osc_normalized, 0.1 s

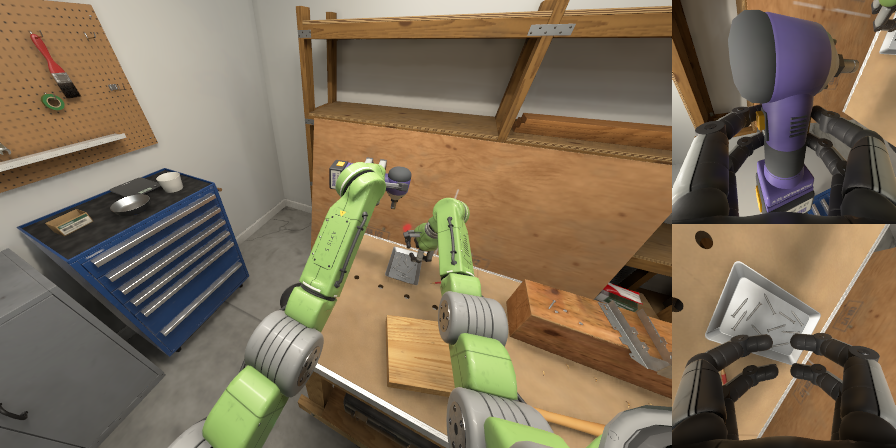R 714 -327 96, 34 12 -93, 94 7 35, 17, tips 18 -18 130, 18 14 131, -18 14 131, -18 -14 130. L 722 -152 391, 87 -31 -39, -37 14 -92, 46, tips 18 36 146, 18 -26 146, -18 -26 145, -18 30 146. Base. Camera 124 -7 708, 78 -4 -62, -5 -100 0

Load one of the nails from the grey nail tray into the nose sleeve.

[0.013, 0.000, -0.002, -0.045, -0.006, 0.102, 0.84, 0.000, 0.021, 0.000, 0.000, 0.000, 0.000, 0.000, 0.000, 0.000, 0.000, 0.000, 0.000, 0.000, 0.000, 0.000, 0.000, 0.000, 0.000, 0.51, 0.000, 0.000, 0.000, 0.000, 0.000, 0.000, 0.000, 0.000, 0.000, 0.000, 0.000, 0.000, 0.000, 0.000, 0.000]
